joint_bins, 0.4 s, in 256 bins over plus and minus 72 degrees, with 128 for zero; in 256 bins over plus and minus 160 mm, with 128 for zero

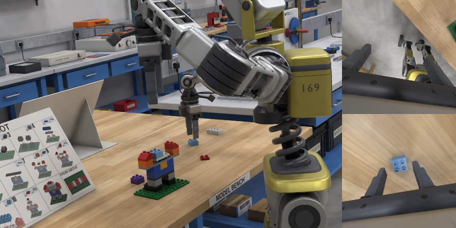R joints 98 97 -121 92 -91 67 -30, 293 -561 46, 0 1 -100, -42 91 0, 54. L joints 127 69 -88 117 -59 115 -124, 311 290 380, 0 0 -100, 0 -100 0, 110. Torso joints 477. Base. Camera 144 1558 628, 10 -97 -23, -99 -9 -8

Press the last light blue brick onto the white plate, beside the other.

127 128 127 128 128 127 128 126 128 128 128 128 128 128 128 255 128 128 128 128
